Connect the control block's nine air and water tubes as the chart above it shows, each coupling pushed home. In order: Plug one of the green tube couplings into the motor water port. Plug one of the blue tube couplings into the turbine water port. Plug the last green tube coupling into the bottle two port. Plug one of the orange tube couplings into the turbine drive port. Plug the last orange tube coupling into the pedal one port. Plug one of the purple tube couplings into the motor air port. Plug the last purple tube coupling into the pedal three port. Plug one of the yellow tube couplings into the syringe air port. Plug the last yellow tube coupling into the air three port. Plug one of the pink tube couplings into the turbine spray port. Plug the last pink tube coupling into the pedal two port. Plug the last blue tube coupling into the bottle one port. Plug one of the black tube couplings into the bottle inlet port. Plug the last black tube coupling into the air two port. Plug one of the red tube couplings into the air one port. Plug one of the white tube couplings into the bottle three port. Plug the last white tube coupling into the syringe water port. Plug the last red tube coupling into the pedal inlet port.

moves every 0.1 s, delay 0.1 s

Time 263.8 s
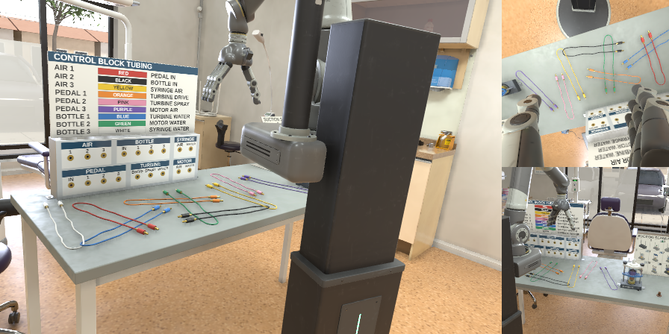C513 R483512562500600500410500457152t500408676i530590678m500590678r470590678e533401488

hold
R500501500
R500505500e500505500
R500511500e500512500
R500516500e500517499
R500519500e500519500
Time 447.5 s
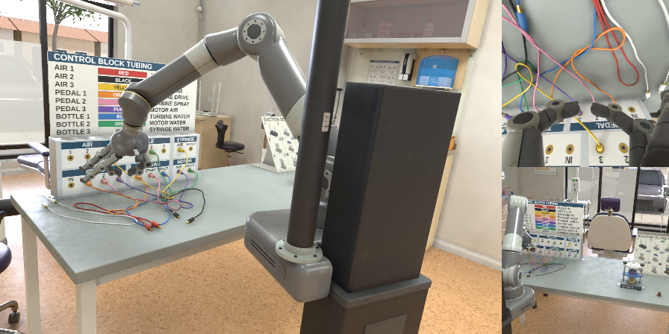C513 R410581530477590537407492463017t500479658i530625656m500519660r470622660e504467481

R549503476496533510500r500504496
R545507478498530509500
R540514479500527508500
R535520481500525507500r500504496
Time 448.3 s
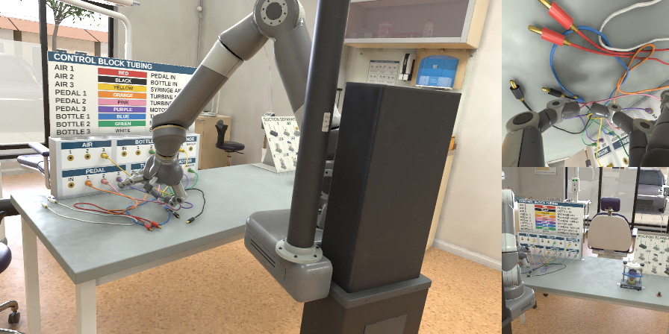C513 R436597517485587548408470526016t500479658i530625656m500519660r470621660e507461464

R503519498500501500500
R502513496
R503507491
R505503486
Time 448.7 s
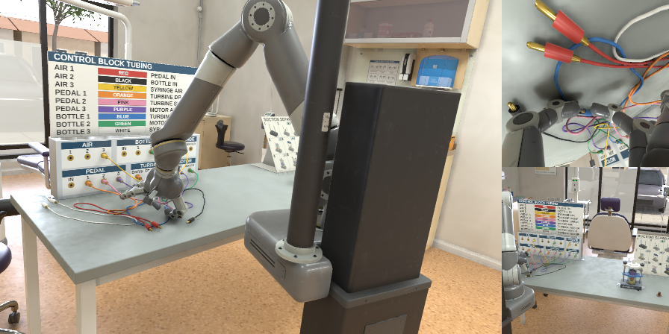C513 R438603515486587548408470527016t500479658i530625656m500519660r470621660e503463464

R506501482
R507500480
R508500480
R509500481
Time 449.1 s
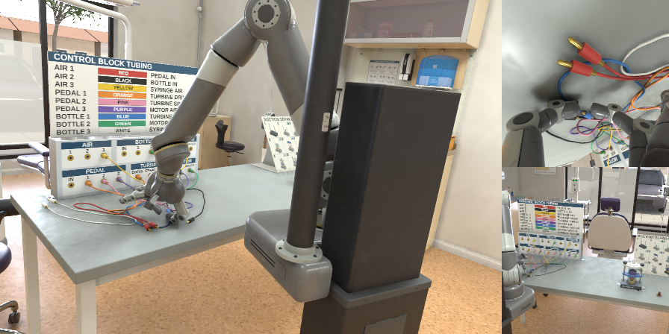C513 R441603506486587548408470526016t500479658i530625656m500519660r470621660e505462460

R509500481
R509500481
R508499484
R506496489
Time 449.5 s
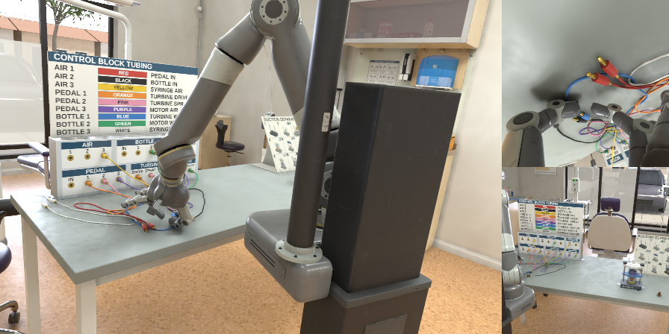C513 R445603498486586548408470526016t500479658i530625656m500519660r470621660e508460457

R503489494
R500482499
R500476502
R500473501
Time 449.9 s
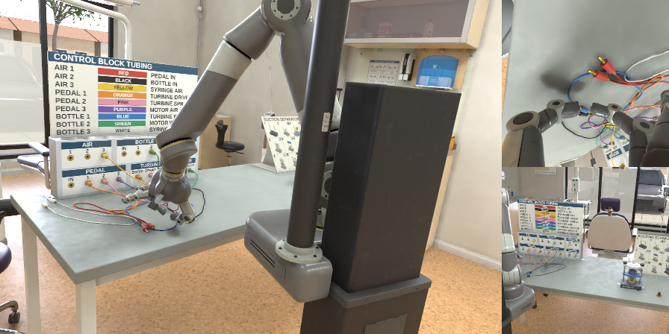C513 R446595497486587548408470526016t500479658i530625656m500519660r470621660e515457456

R500477500
R500485500
R499493501
hold
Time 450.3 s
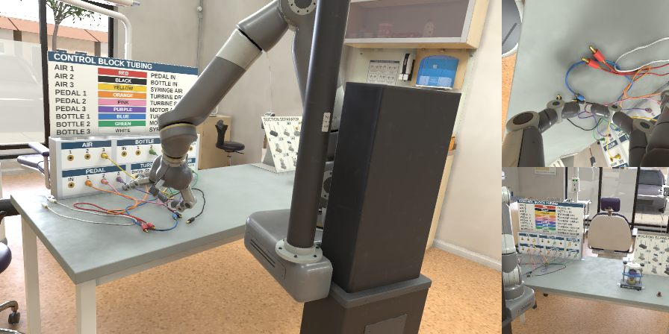C513 R446588497486587548408470526016t500479658i530625656m500519660r470621660e521455456

hold
hold
R500503507
R499507515
R498513521
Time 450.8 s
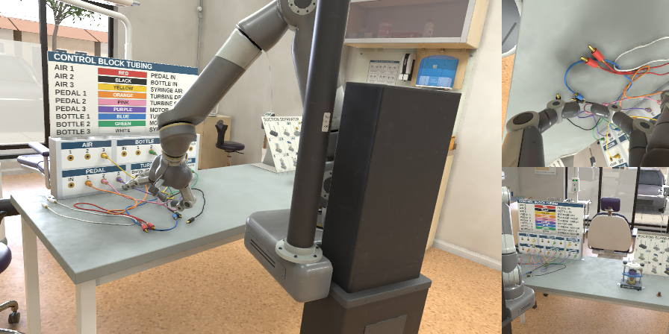C513 R445589499486587548408470526016t500479658i530625656m500519660r470621660e519455457

R498517522
R499521515
R499522507
R499519501
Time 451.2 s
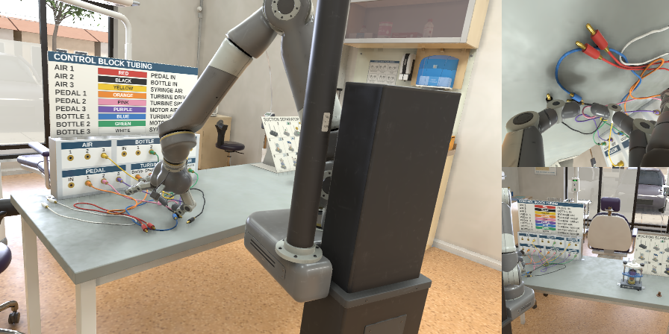C513 R444598507486587548408471527016t500479658i530625656m500519660r470621660e510459460

R499514498
R496508494
R493504490
R490501486
